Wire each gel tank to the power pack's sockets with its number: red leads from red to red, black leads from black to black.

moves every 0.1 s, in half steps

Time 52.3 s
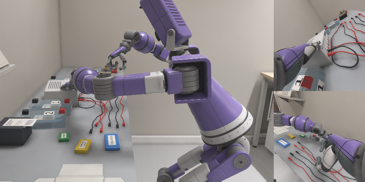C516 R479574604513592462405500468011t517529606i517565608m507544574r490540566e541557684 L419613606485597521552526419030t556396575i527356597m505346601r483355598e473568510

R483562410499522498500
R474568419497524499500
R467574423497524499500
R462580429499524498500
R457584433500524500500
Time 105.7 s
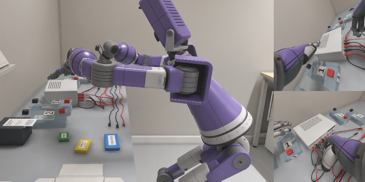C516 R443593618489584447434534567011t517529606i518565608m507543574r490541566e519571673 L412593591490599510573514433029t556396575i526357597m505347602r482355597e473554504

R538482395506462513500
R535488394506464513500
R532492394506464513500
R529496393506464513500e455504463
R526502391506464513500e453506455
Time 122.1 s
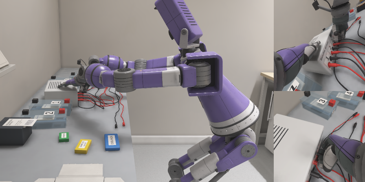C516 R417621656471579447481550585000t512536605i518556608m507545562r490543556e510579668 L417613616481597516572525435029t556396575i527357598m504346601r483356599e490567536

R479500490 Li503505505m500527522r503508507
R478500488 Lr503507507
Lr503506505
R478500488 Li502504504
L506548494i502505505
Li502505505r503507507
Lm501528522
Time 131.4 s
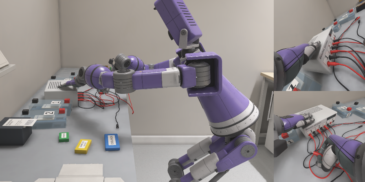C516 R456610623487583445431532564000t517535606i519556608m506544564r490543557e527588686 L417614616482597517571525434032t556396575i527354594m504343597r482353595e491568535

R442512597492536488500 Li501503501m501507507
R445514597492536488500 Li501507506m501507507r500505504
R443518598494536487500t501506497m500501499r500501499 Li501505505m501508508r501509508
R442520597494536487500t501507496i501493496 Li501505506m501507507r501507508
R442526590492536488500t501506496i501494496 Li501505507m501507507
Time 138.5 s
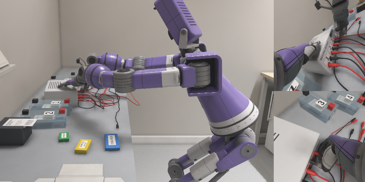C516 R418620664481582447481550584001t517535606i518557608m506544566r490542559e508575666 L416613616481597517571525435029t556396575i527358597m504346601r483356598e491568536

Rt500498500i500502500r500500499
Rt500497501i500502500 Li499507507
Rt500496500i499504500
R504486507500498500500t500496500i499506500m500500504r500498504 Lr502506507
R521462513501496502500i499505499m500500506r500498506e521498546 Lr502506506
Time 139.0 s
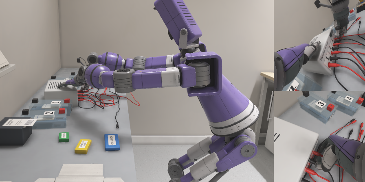C516 R420618664481582447480550584009t517530606i518563608m506544566r490541559e508575667 L416613616481597517571525435029t556396575i527358597m504346601r482356598e491568536

R542450498501490504500t501499500m500499507r500498506
R563452475503480508500m500500506r500499505 Lm500524520
R570462450504470509500
R575470435505466511500 Lm501524520
R572478425505464511500m500500501r500500501 Lr502505506
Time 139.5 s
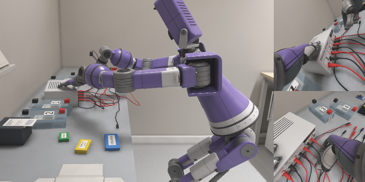C516 R437606653485583447458543580010t517529606i517565608m506544573r490540565e521580683 L417613616481597517571525435029t556396575i526358597m504346601r482356598e490568536

R567486421505464511500e535516530 Li500506507
R564490416503464512500e525510522
R563492414503464512500 Li500506507
R561494411505464511500 Li500505506m501525521r502505505
R558498408505462511500 Lr502504505
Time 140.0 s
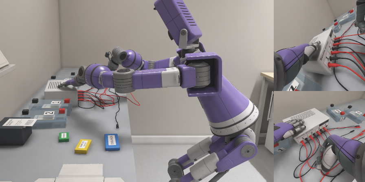C516 R454603633491585448432534566010t517529606i517565608m506543574r490540566e527584688 L417613616481597517571525435029t556396575i527357598m504346601r482355598e490568536

R554500408505464511500 Li500505505
R553502407505464511500 Lr502504505
R548504407505464511500 Li500505505r502509508
R548504403503464512500e481510472 Li500505506m501526522
R545508402505464514500e477510465 Lr502508507
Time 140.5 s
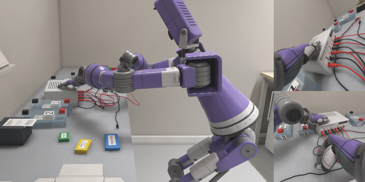C516 R470603606498587451410520539010t517529606i517565608m506543574r490540566e524588683 L417613616481597517571525435030t556396575i527357598m504346601r482356598e490568536

R542510402505464514500e472512459 Lm501526522r502505504
R540516398505464511500e468516449 Li500508508
R536518399505464511500 Lm501527522
R530524398506464513500 Li500508508r501503504
R523532398505464514500 Li500506506
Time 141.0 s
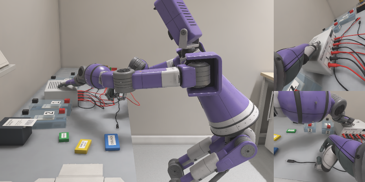C516 R480608579503590456401507509010t517529606i517565608m506543574r490540566e516591669 L417613616482597517571525435029t556396575i527357598m504346601r483356597e490568536

R516538405503468512500 Li500505505r501503504
R511540416504474509500e483514446 Li500504504m501527522r501505506
R505538436503482508500 Lr501505505
R500536454501488504500
R498526475 Lm501528522
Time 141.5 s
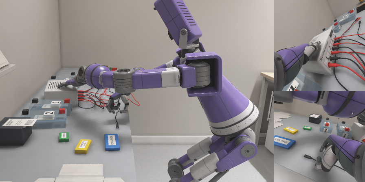C516 R483617561504591459400500490010t517529606i517565608m506543574r490540566e512596656 L417613616482597517571525435030t556396575i527357597m504346601r482356597e490568536

R496514491500498500500 Li500504504
Lr502505506
hold
R496502501
Lr501504505
R497504495
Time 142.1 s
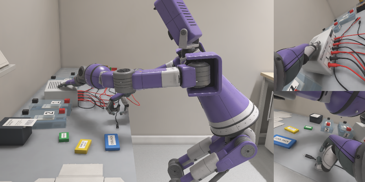C516 R483618560504591459401500490010t517529606i517565608m506543574r490540566e512597655 L417613616481597517571525435030t556396575i527357597m504346601r482355598e490568536

R499514477
R500528457 Lr501504504
R500542454499500498500 Li501504504
R498546465
R498542482e505514487
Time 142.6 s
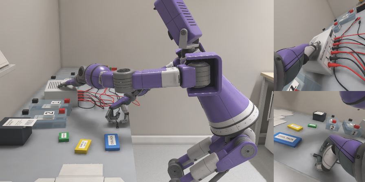C516 R483626551505591459401500490010t517529606i517565608m506543574r490540566e513601647 L417613616481597517571525435030t556396575i527357597m504346601r482355597e490568536

R499534491e505508497 Lm501529522r501505505
R497518499 Li500504505m501529523
hold
hold
Ri500499500 Lr501504505
Lm501529523
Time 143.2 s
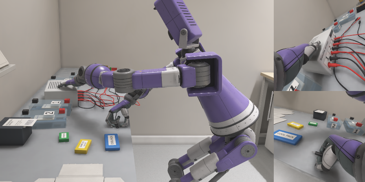C516 R483629550504591459401500490010t518529606i517565608m506543574r490540566e513602647 L417613616482597517571525435030t556396575i527357597m504346601r482355597e490568536

hold
R496502501
Li501504504r501504504
hold
Lm502529523
hold
Li500504504
Rt500505500i501495500
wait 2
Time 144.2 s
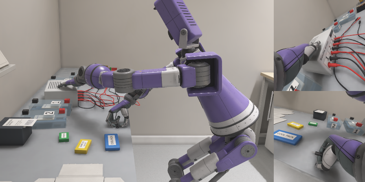C516 R483629550504591459401500490007t518531606i518562608m506543574r490540566e513602647 L417613616482597517571525435030t556396575i527357597m504346601r483355597e490568536

Ri500495500 Li500504505m501529523
Rt500501500i500495500
Rt500502500
Rt500499499i500499499
Rt500502498i500498498m500500498r500500498 Lr501504505
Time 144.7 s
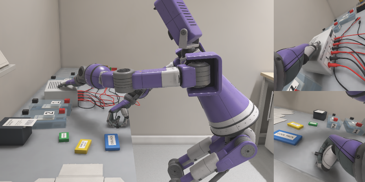C516 R483629550504591459401500490001t517534606i518557608m506543574r490540566e513602647 L417613616482597517571525435030t556396575i527357597m504346601r482355597e490568536

Rt501504497i501496497m500500497r500500497 Li500504504
R496504501t501505498m500500497
Rt501505499i501494498m500500497r500500497 Lr501504504
Rm500500497r500500497 Lr501503503
Rm500500497
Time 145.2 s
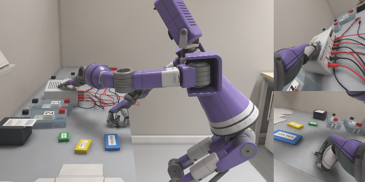C516 R483629550504591459401500490000t518535605i519556607m506544569r490540561e513602647 L417613616481597517571525435030t556396575i527357597m504346601r482355597e490568536

R498486501t501509496i502491495m500500497r500501497 L506532494r501504504
R498462501t501513494i502488493m500500497r500501497 L502512496
R496428501t501513493m500500497 L504484495489500488500r501504504
R497406499t501514492i501487492m500500497r500501498e471454486 L508458490499500498500e498470479
R499390498m500501498r500501498e466442482 L518438469500496500500i500498498m501524517r499498498e501460451
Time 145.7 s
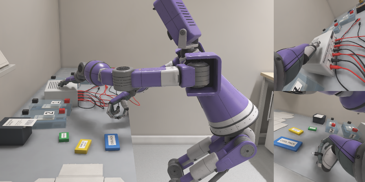C516 R483616551504591459400500490000t516535606i523555607m507544565r490541558e510596645 L417607616482597516571524434020t556396575i527360601m505362616r483359601e490564534

R502392499t503510495i498491495m500501498e469442480 L531432445496494493500i500497497m501510506r499497497e505454436
R500406500t503506497i499494497r500501499e475448481 L543440428492492488500i500497496m500483488r499497497e510456426
R500418500m500501499r500501499e480454482 L550458413491492487500i500498498m499476482r500498498e518464416
R500450500i501494497e488470489 L553476407491492487500m499478482r500499499e525474416
R500478500t501507497 L555482403490492485500m499489489e531478414
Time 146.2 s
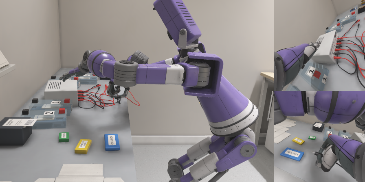C516 R483594551504591459401500490001t518535606i519556608m507545563r490543556e503584641 L426595599487599511577517438025t556396575i527357597m505355610r482355598e494555514

L554484405490492485500m499495495e532482423
R500500500 L553484407491490487500e538484424
L553486407491490487500m500499499e540484430
Rt501508496i501493496 L551486408491492487500e543484432
Rt501509496 L546486421493494490500
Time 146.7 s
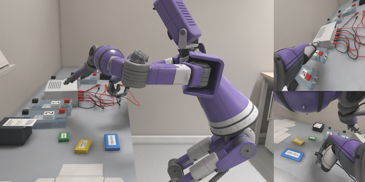C516 R483592550504591459401500490001t518535606i519556608m507545563r490543555e503583640 L442590572499600501583502444029t556396575i527356597m504347602r482355598e503550495

L539490433494494492500
Ri502492496 L526492456496496493500
Ri502492495 L511496481
Rt501510495
Ri501491495
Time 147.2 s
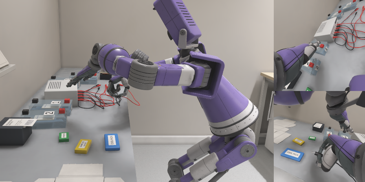C516 R483592551505591459401500490001t518535606i520556608m507545563r490543555e503583640 L447589561503600498585497447029t556396575i527356597m504347602r482355598e509550488

hold
hold
hold
R502500499t502511495i502490494
R503500498
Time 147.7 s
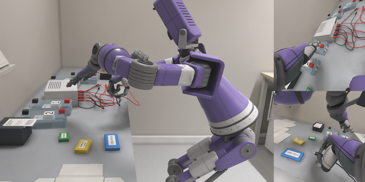C516 R483592550505591459401500490000t518535606i519556608m507545563r490543555e503583640 L447589561503600498585497447029t556396575i527356597m504347602r482355598e509550488

hold
hold
hold
Rt502511494 B501499499
B504494496
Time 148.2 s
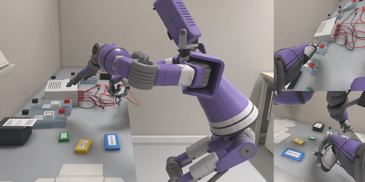C516 R483592550504591459401500490000t518535607i521556608m507545563r490543555e503583640 L447589562503600498585497447029t556396575i527356597m504347602r482355598e508550488

B507487490
R498500504 B511480485
B515474480
B517470477
B519466474
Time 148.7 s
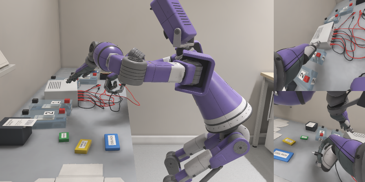C516 R478592565502591459400500495000t518535606i521556608m507545563r490543555e502583657 L442589578503600498582497443029t556396575i527356597m504347602r482355598e498550504

B519464473
B519464474
B518467475
B517471477
B514476481
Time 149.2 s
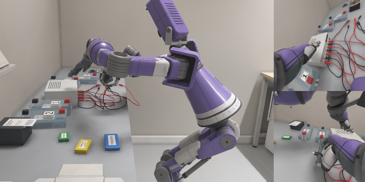C516 R469592596499591459400500504000t518535606i521556608m507545563r490543555e501583684 L435589612503600498576496435029t556396575i527356597m504347602r482355598e483550533

B510482486
B506489492
hold
L501500497
hold
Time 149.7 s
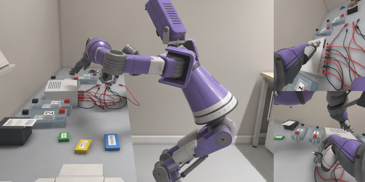C516 R466592607497591459400500508000t518535606i521556608m507545563r490543555e502583692 L432589625503600498574496433029t556396575i527356597m504347602r482355598e480550541

hold
hold
Rt503511494
hold
hold
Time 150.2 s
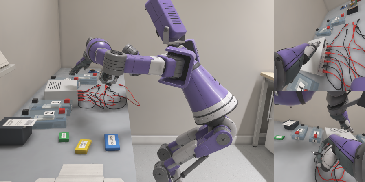C516 R466592607497591459400500508000t519535606i521556608m507545563r490543555e502583692 L433589624503600498574497433029t556396575i527356597m504347602r482355598e480550541

R503498498
R518492483499506498500e489476491
R536482468497512495500e479448480
R554462461494522492500e473420467
R560450471492530488500e477406465
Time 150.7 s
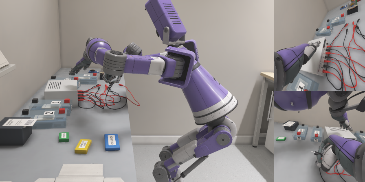C516 R471590603497590457401503514000t519535606i521556608m507545563r490543555e498574688 L433589625503600498574496433029t556396575i527356597m504347602r482355598e480550541

R531454518492534488500t503512494i500489493e490406514
R491468569491534487500t503513493i500487492e509418567
R461484599489534488500t503515492i501487491e524436597
R449496604489534488500t502514492i503488492e532458594
R447510596491532487500e531490575
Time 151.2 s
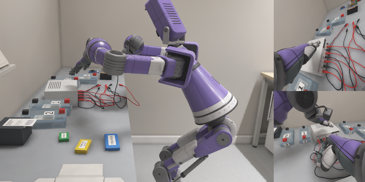C516 R472581615491587451411515542000t520535606i519556608m507545563r490543555e501555702 L433589625503600498574496433029t556396575i527356597m504347602r482355598e480550541

R443518594491532487500e530516566
R440528593491534487500e529528558
R441534591492534488500e527528547 L496504501
R440540586492534488500e525528541 L477518498506500506500
R441546581492534488500e521528532 L457538497511500512500
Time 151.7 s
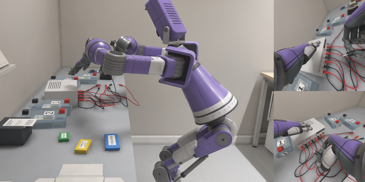C516 R455588641486584447432530567000t520535606i519556608m507545563r490543555e508561716 L431590625501600499574499432029t556396575i527356597m504347602r482355598e480551541

R440554576492534488500e517530522 L445554496514500517500
R439558575491536490500e514532514 L442564496517500518500
R440560569491534490500e508538504 L462564497511500512500
R439564567492534488500 L483562497504500507500
R440568562492534488500 L497554502
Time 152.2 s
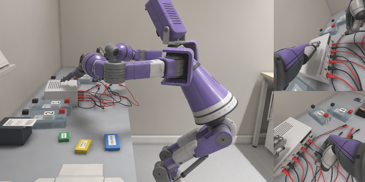C516 R439604660478581446459543581000t520535606i519556608m507545563r490543555e511570719 L419605624490599509573514433029t556396575i527356597m504347602r482355598e480560539

R440566555492532491500t501514493i503487492 L500546500
R442564546494528492500 L500542500
R449554535496522493500 L502542499
R456542520497514495500 L502548499i500501501
R462532511499508498500 L500552500i500502502m500503504
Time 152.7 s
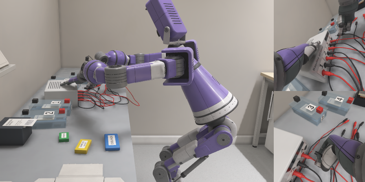C516 R426619671472580447481550585000t520536606i519556608m507545563r490543555e508576713 L419613625485598513572520433034t556396575i527353593m504342595r482352593e481565538

R475518502 L499546498i500503504
Li500504505m500506508
Lm500507510r500507509
Rt500514492i503487491 Li500507508m500508511r500508510
Lm500509512
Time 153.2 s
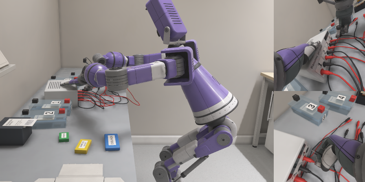C516 R423621672471580447482549585000t520536606i519556608m507545563r490543555e507576711 L419614625482597515571524434035t556396575i527352590m504340593r482350591e482566537

L500534500488498482500i500507509m500510513
R494502502 Li500508510m500511514r500508510
R492504503 Li500508510m500512514r500509510
Li500509510m500514516r500509511
Li500509511m500514516r500510511
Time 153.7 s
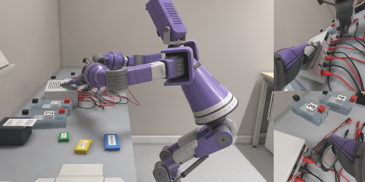C516 R423621672471580447482549585000t519536606i519556608m507545563r490543555e507576711 L419614625481597516571525434033t556396575i527354593m504342596r482352594e482566537

Li500509511m500515516r500511512
Li500510511m500516516
R493502500499498496500 Li500511512m500516516r500511512
R489502498499492491500 Li500511512m501518517r500511511
R488502496501490490500 Lm501517516
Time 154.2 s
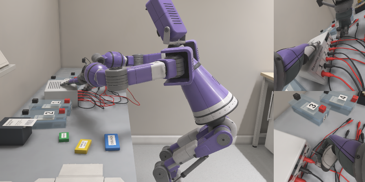C516 R422621672475581446481550584000t519536606i519556608m507545563r490543555e506575709 L419613625481597516571525434031t556396575i527356596m504345599r482354597e482566537

R489502495501490490500 Li500510510m501517516
R489502495502492492500 Li500511511m501517516r501510510
R488502496 Lm501517516
R487502499 Li501509509
R486502500 Li501510509m501518517
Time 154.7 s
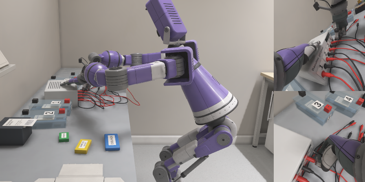C516 R420621671482582446479551584000t519536606i519556608m507545563r490543555e503574705 L418613625481597517571525434030t556396575i527357597m504346600r482355598e482566537

R487502499
R487504499
R490504499 Li500509509m501518517r501509509
Rt500513493
R494502499 Lm501519518
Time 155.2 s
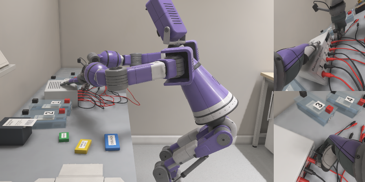C516 R419621671482582446480551584000t519536606i519556608m507545563r490543555e503573703 L418613625481597517571525434030t556396575i527357597m504346601r482356598e482566537

hold
hold
R494502499t502519488i505481486r500500501
Rt502522486i505479483 Li500508508m501519517r501508508
R492500498t503523485i506478482
R487500499
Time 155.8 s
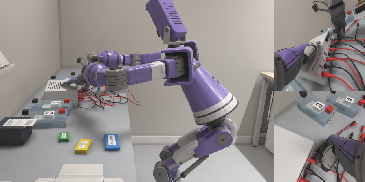C516 R418621670482582446480551584000t518536606i519556608m507545563r490543556e502573702 L418613625481597517571525434030t556396575i527357597m504346601r482356598e482566537

R483500497r500500499 Lm501520518
R481500496
R481500496
R479500495 Lm501521518
R478500493
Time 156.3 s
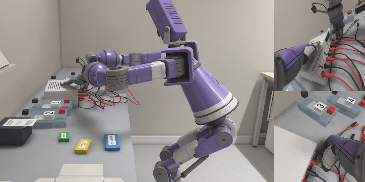C516 R416621670482582446480551584000t516536606i518556608m507545563r490543555e501572699 L418613626481597516571525434030t556396575i527357597m504346601r482356598e482566537

R478500493 Lr501507507
R478500493 Li500507508
hold
Lm501522519
Li501507507
Rt505521486i505479484
R491500497t504517490i504482488m500500499r500501500
